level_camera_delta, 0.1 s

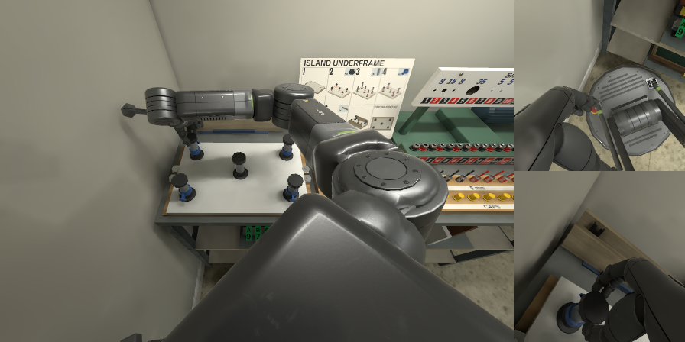R -222 471 478, -1 100 0, 3 0 100, 41, tips 15 18 124, 24 74 125, 6 74 125, -10 43 56, -22 42 51. L -176 627 -106, 68 71 -17, 56 -66 -51, 96, tips 15 12 123, 21 -106 124, 4 -106 125, -13 -107 122, -28 -104 102. Base. Head -46 54. Camera 1417, 1 81 58, 100 -1 0

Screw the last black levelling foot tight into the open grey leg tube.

R499500500500480500504t500499500i500503500m500503500r500500500l500500500 L500500500500500500500 B500500500 E501499
